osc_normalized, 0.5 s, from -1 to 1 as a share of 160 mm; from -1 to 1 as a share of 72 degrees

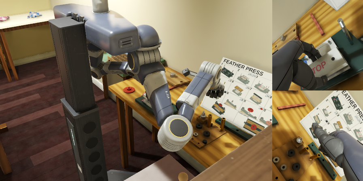R 374 -297 202, 0 0 -100, 91 42 0, 0, tips 65 96 80, 22 51 74, 5 51 78, -12 48 73, -29 46 64. L 323 39 81, 0 0 -100, -100 1 0, 41, tips 16 -18 124, 24 -74 125, 7 -74 125, -10 -43 56, -22 -42 51. Base. Camera -395 -868 807, 48 72 -51, 82 -57 -3

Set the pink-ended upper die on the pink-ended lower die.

[0.000, 0.000, 0.000, 0.000, 0.000, 0.000, 1.00, 0.000, 0.000, 0.000, 0.000, 0.000, 0.000, 0.000, 0.000, 0.000, 0.000, 0.000, 0.000, 0.000, 0.000, 0.000, 0.006, 0.003, -0.054, -0.004, -0.009, 0.012, 0.44, 0.000, 0.000, 0.000, 0.000, 0.000, 0.000, 0.000, 0.000, 0.000, 0.000, 0.000, 0.000, 0.000, 0.000, 0.000, 0.000, 0.000, 0.000]
